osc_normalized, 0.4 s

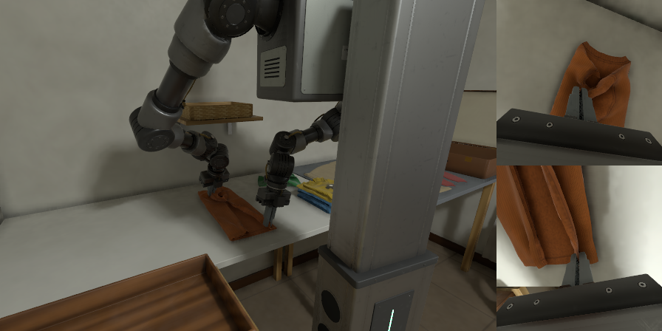R 263 74 785, 0 21 -98, 15 -97 -21, 3. L 545 209 806, 48 8 -87, 22 -97 3, 3. Base. Camera -457 418 1234, 90 -34 -29, -35 -94 0

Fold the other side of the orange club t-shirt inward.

[0.000, 0.000, 0.000, 0.000, 0.000, 0.000, 1.00, 0.002, -0.036, -0.001, 0.006, 0.013, -0.015, 1.00, 0.000, 0.000, 0.000]
